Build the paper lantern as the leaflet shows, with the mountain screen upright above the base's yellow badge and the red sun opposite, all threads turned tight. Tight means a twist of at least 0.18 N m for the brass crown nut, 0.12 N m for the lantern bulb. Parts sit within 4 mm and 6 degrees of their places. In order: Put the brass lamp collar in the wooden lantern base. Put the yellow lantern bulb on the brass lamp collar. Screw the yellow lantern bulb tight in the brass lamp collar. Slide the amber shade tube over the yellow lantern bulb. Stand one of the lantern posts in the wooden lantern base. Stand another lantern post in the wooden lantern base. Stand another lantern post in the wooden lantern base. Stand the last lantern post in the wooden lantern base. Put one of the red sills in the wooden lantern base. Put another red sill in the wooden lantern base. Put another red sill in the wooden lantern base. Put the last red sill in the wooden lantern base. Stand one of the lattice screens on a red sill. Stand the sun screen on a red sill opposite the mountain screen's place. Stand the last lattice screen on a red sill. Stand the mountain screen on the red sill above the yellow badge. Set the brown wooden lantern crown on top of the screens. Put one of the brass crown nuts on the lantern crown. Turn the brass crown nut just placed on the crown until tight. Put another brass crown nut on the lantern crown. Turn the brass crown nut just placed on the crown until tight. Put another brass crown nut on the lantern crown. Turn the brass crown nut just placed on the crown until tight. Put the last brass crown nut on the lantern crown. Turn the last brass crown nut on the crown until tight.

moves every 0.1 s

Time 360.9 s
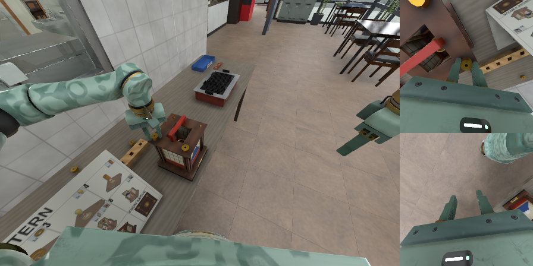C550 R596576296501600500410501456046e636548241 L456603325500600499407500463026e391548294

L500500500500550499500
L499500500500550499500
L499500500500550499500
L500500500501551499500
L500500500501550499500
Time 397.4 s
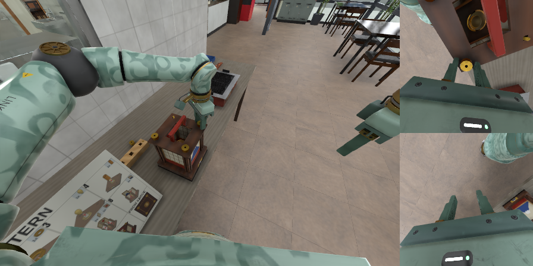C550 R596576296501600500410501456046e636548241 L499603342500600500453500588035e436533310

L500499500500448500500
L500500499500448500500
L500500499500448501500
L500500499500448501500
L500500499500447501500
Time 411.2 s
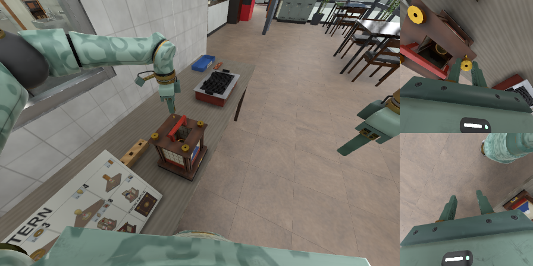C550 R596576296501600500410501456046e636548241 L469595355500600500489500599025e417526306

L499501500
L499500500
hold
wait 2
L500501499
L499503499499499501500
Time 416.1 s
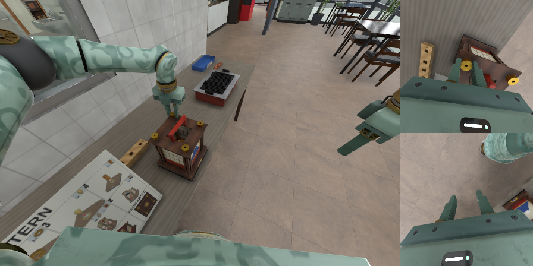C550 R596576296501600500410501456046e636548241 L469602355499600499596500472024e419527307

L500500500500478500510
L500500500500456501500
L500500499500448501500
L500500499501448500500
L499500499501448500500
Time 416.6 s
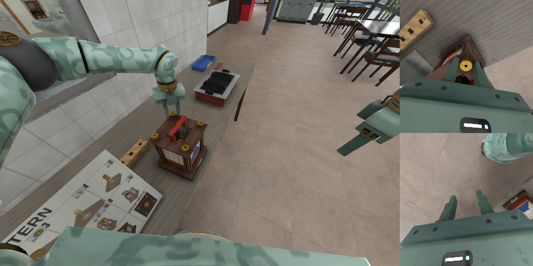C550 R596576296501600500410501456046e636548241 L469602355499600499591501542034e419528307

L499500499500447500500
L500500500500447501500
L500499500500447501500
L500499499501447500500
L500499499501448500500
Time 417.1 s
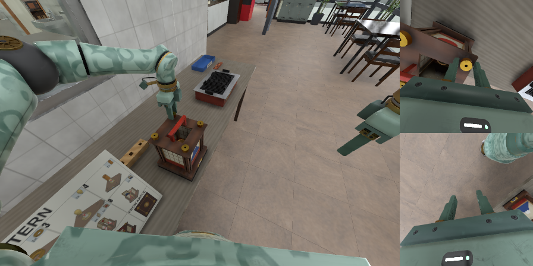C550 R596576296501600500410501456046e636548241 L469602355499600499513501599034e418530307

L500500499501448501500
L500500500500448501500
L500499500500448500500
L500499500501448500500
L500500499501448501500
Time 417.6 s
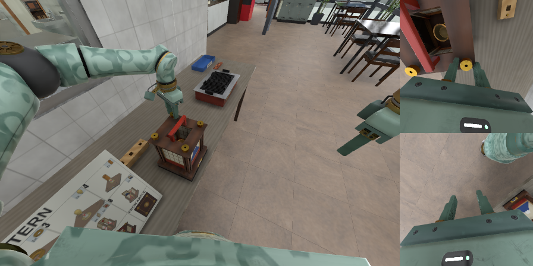C550 R596576296501600500410501456046e636548241 L469602355499600499424500565034e418532307

L500500499500448501500
L500500499500447501500
L500499499501447500500
L499499500501448500500
L499500500500448501500
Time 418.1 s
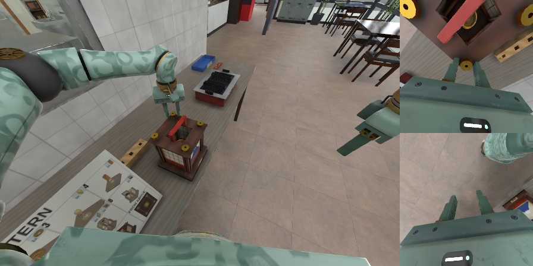C550 R596576296501600500410501456046e636548241 L469602355499600499404499472034e417534307

L500500500500448501500
L501499499501448501500
L500499499501448501500
L499500499500448500500
L499500500500447500500
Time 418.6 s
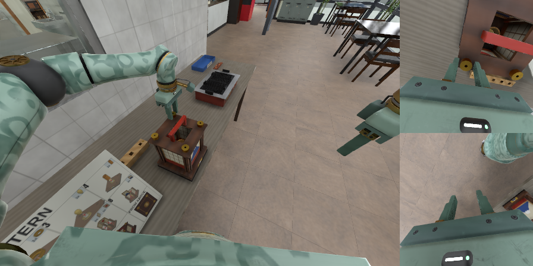C550 R596576296501600500410501456046e636548241 L469602355499600499471499404034e416537307

L500500500501447500500
L500500499500448501500
L500499499500448501500
L501500499500448500500
L500500499501452500500
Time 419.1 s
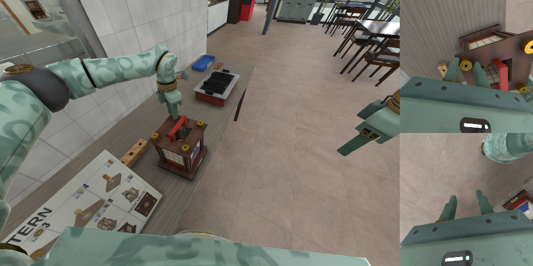C550 R596576296501600500410501456046e636548241 L469602355499600499556500417034e416541307

L500499500500470501500
L500500500500489500500
hold
hold
L500499499500501500483
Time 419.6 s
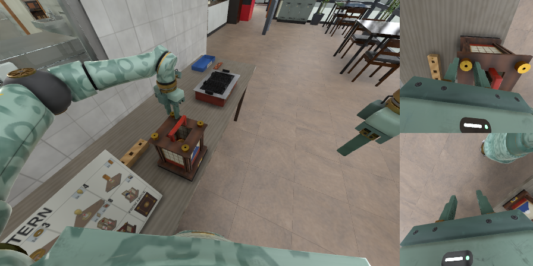C550 R596576296501600500410501456046e636548241 L469603355499600499583500444034e416542307

hold
hold
hold
L500499500500503500500
L500500500500522500500
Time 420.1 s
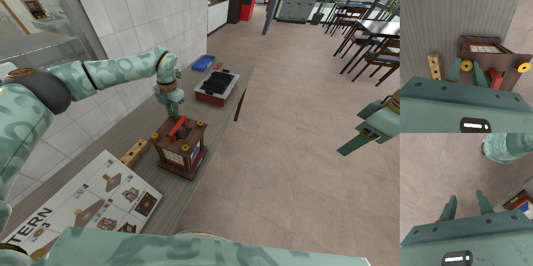C550 R596576296501600500410501456046e636548241 L469602355499600499582500442026e416542307

L500500500500542500500
L499500500500551500500
L499500500499552499500
L500500500499552499500
L500500499500552500500
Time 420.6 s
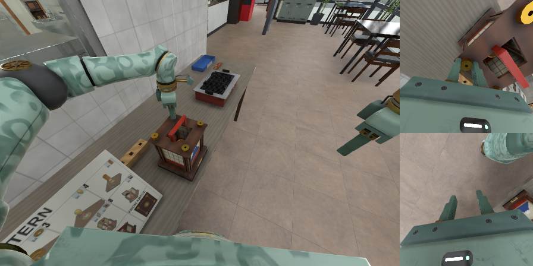C550 R596576296501600500410501456046e636548241 L469603355499600499505499400026e416539307

L500500499500552500500
L500500499499552499500
L500500500499552499500
L500500500499552500500
L500500499500552500500
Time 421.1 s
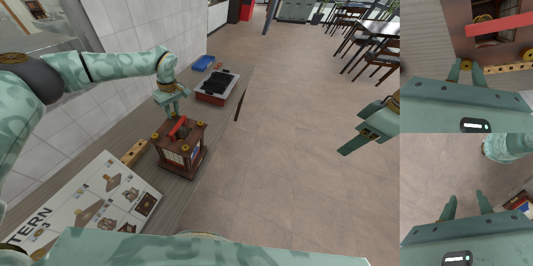C550 R596576296501600500410501456046e636548241 L469603355499600499420499440026e417535308

L499500499500552499500
L499500500499552499500
L500500500499552500500
L500500499500552500500
L500500499500552499500
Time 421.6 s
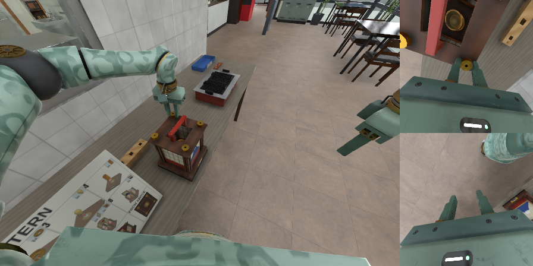C550 R596576296501600500410501456046e636548241 L469603355499600499406499534026e417533307

L500500500499552499500
L500500500499552500500
L500500500500552500500
L500500500500553499500
L500500500499553499500
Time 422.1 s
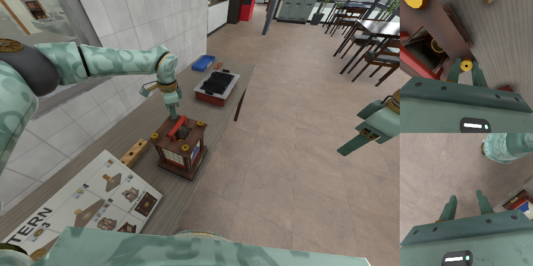C550 R596576296501600500410501456046e636548241 L469603355499600500467500595026e418530307

L500500500499552499500
L500500500499552499500
L499500500499552500500
L499500500499552500500
L500500500499551500500
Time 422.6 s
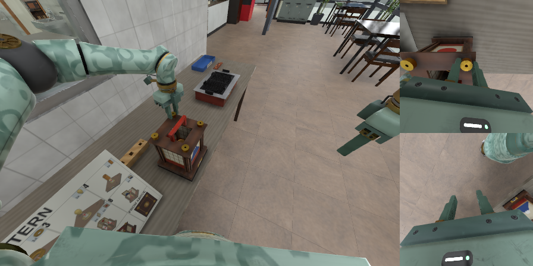C550 R596576296501600500410501456046e636548241 L469603355499600500569501573026e419529307

L500500500499552500500
L500500500499552500500
L500500500499552500500
L500500500500549500500
L500500500500531500500
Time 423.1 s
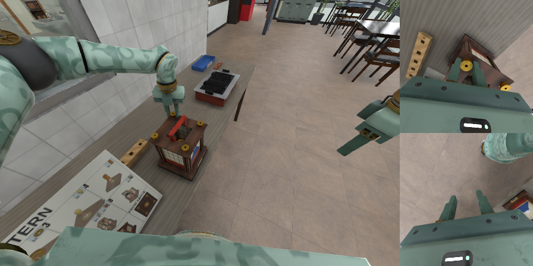C550 R596576296501600500410501456046e636548241 L469603355499600499599501485026e419527307

hold
hold
L500500500500500500500
L500500500500497500510
L500500500500478500509
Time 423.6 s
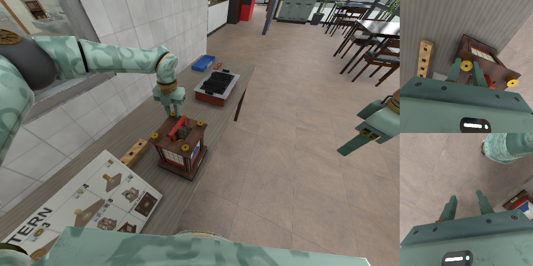C550 R596576296501600500410501456046e636548241 L469603355499600499597501476026e420527307

L500500500500458500500
L499499499501449500500
L499499499501448501500
L500500499500448501500
L500500500500448500500
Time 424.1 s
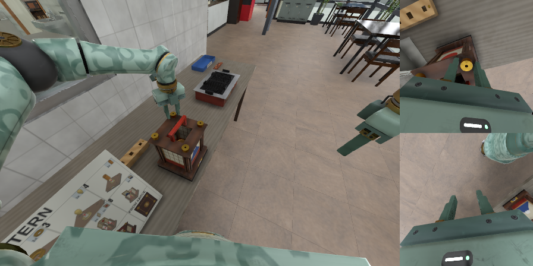C550 R596576296501600500410501456046e636548241 L469603355499600499584501554035e419529307

L500499500501448500500
L499499499501448500500
L500499499500447500500
L500499500500448501500
L500500500501448501500
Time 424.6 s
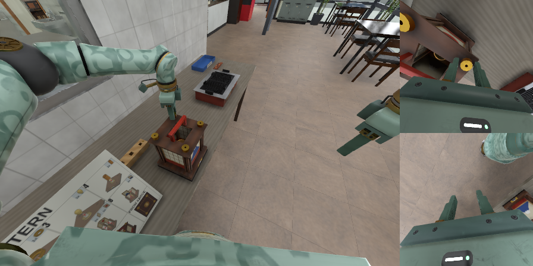C550 R596576296501600500410501456046e636548241 L469602355499600499491501600035e418530307

L500500499501448501500
L500500499500448500500
L500499500501448500500
L500499500501448501500
L500500499500448501500
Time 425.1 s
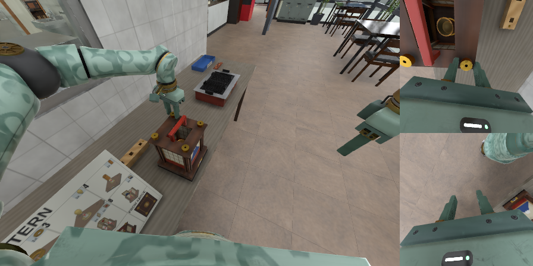C550 R596576296501600500410501456046e636548241 L469602355499600499417500556035e418532307

L500500499500447500500
L500499500501448500500
L500499500501448501500
L500500499500448501500
L500500499500448500500
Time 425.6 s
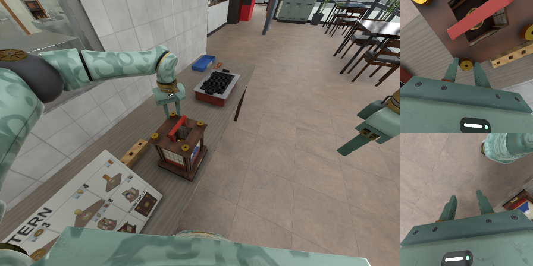C550 R596576296501600500410501456046e636548241 L469602355499600499408499461035e417535307

L499500499501448500500
L499500500501448501500
L500500500500447501500
L501499499500448500500
L500499499500448500500
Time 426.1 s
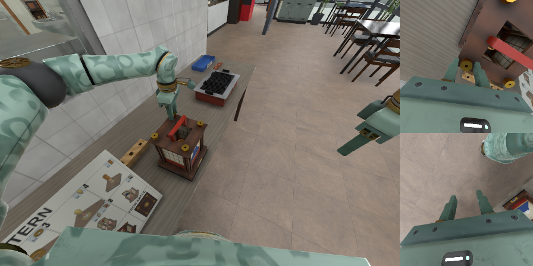C550 R596576296501600500410501456046e636548241 L469602355499600500492499400035e416538307

L499500499500448501500
L500500500500448501500
L501500500500448500500
L500500500501451500500
L499499499501470501500
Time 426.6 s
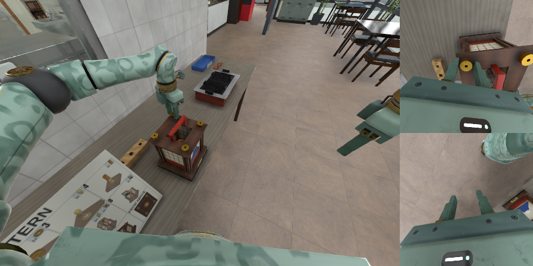C550 R596576296501600500410501456046e636548241 L469603355499600499578500438035e416542307

L500499499500490500500
hold
L500500500500500500500
hold
L500500499500500500482
hold
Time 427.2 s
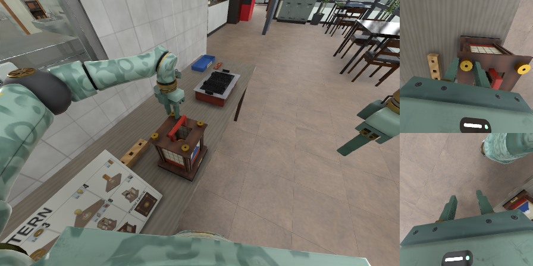C550 R596576296501600500410501456046e636548241 L469603355499600499584500445035e416542307

hold
hold
L500499500500504500492
L500500500500522500500
L500500500500542500500
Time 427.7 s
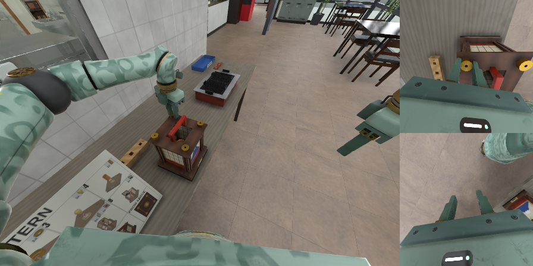C550 R596576296501600500410501456046e636548241 L469603355499600499575500434024e416542307

L499500500500551500500
L499500500499552499500
L499500500499552499500
L500500500500552500500
L500500500500552500500
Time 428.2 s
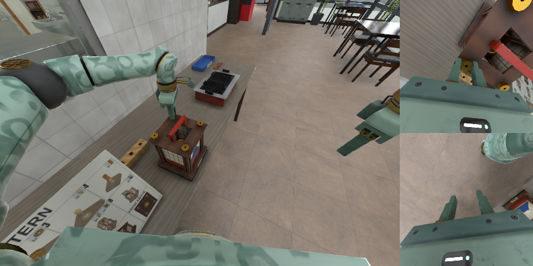C550 R596576296501600500410501456046e636548241 L469603355499600499487499401024e416538308

L500500500499552499500
L499500500499553499500
L499500500500552500500
L499500500500552500500
L500500500499552500500
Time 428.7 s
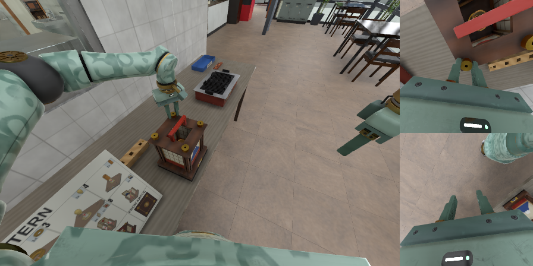C550 R596576296501600500410501456046e636548241 L469603355499600500410499457024e417535307

L500500500499552500500
L500500500500553499500
L500500500500553499500
L500500500499552500500
L500500500499552500500
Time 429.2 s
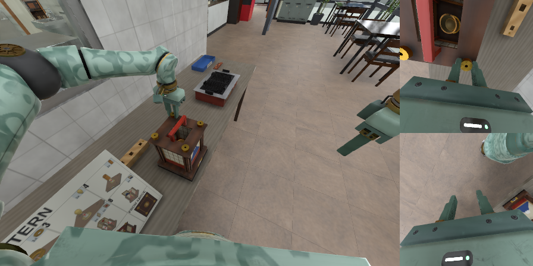C550 R596576296501600500410501456046e636548241 L469603355499600499410499543024e418532308

L500500500499553499500
L500500500500553499500
L500500500500553499500
L500500500499552499500
L500500500499552499500
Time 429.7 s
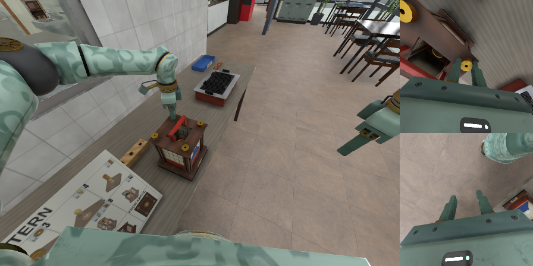C550 R596576296501600500410501456046e636548241 L469603355499600500497500600024e418530307

L500500500499552499500
L500500500499553499500
L500500500499553500500
L500500500499552500500
L499500500499552500500
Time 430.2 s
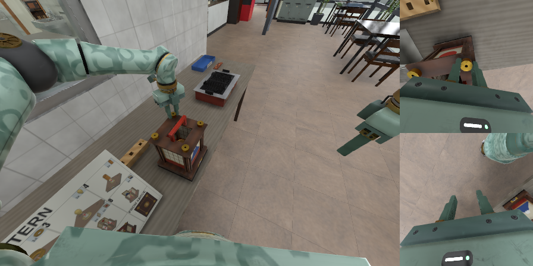C550 R596576296501600500410501456046e636548241 L469603355499600500582501557024e419528307

L499500500499552500500
L499500500499552500500
L499500500499549500500
L500500500499531500500
hold
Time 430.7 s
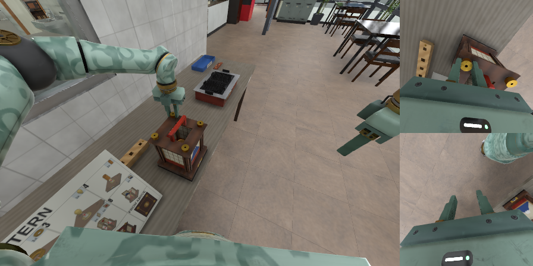C550 R596576296501600500410501456046e636548241 L469603355499600499597501475024e419527307

hold
hold
L499500500500478500511
L499500500500456501500
L500500499500448501500
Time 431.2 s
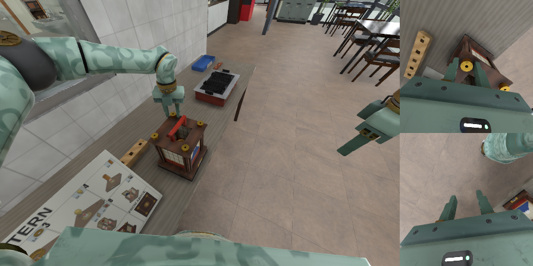C550 R596576296501600500410501456046e636548241 L469603355499600499600501506035e419528307

L500499499501448500500
L500499499501447500500
L500500499500448500500
L500500499500448501500
L499499500500448501500
